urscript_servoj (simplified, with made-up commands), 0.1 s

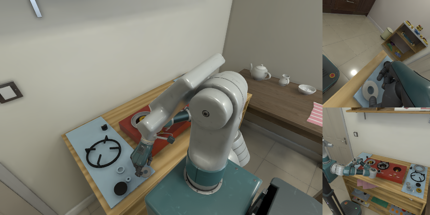R joints 57 54 -67 129 92 -66 -35, 335 -39 888, 0 1 -100, -21 98 1, 24, tips 15 19 112, 16 74 112, 6 44 72, -10 40 64, -21 39 58. Torso joints 657. Base. Camera -24 183 1558, 57 -55 -61, -71 -70 -4
servoj([0.9883, 0.9456, -1.1746, 2.2579, 1.6106, -1.1496, -0.6096])
rq_move(191)
set_thumb([0.015, 0.019, 0.112])
set_index([0.016, 0.074, 0.112])
set_middle([0.006, 0.044, 0.072])
set_ring([-0.010, 0.040, 0.064])
set_little([-0.021, 0.039, 0.058])
set_torso([0.657])
set_base([0.000, 0.000, 0.0000])

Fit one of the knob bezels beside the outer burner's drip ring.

servoj([0.9774, 0.9459, -1.1804, 2.2540, 1.6000, -1.1420, -0.6170])
rq_move(167)
set_thumb([0.015, 0.012, 0.110])
set_index([0.015, 0.081, 0.111])
set_middle([0.006, 0.044, 0.074])
set_ring([-0.010, 0.040, 0.065])
set_little([-0.021, 0.039, 0.060])
set_base([0.000, 0.000, 0.0002])
